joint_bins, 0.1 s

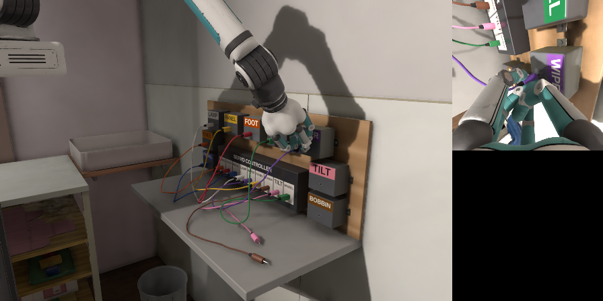R joints 48 65 76 -112 -37 136, 636 -427 229, 63 13 -77, 43 -88 20, 12, tips 0 -14 149, -20 6 98, 10 13 147, -6 11 144, 9 3 130. Torso joints 970. Base. Camera 68 -1002 415, 51 83 -24, 85 -53 -2

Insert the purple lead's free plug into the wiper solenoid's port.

126 127 129 124 133 135 0 128 128 128 128 128 128 128 128 128 128 128 128 128 128 128 128 128 128 128
